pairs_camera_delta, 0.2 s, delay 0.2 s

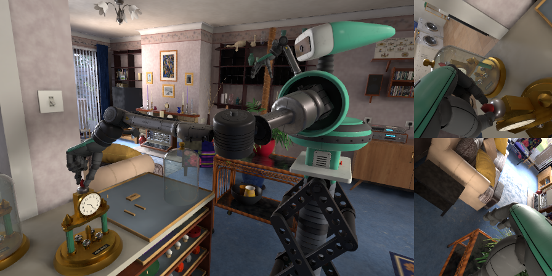R 328 -371 1368, -3 97 23, -85 -14 50, 96, tips 15 -12 123, 21 106 124, 4 106 125, -13 107 122, -28 104 102. L -365 127 671, -14 98 -10, 93 10 -36, 5, tips 16 -34 124, 15 -62 125, 7 -45 63, -10 -43 56, -22 -42 51. Base. Camera 1332, 4 -97 -22

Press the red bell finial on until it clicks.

R: position x=+0 y=+0 z=+0 thumb thumb_x=+0 thumb_y=+0 thumb_z=+0 | L: position x=+0 y=-3 z=-1 grip=+5 thumb thumb_x=+0 thumb_y=+5 thumb_z=+0 index index_x=+0 index_y=-2 index_z=+0 middle middle_x=+0 middle_y=+1 middle_z=+6 ring ring_x=+0 ring_y=+2 ring_z=+6 little little_x=+0 little_y=+2 little_z=+5
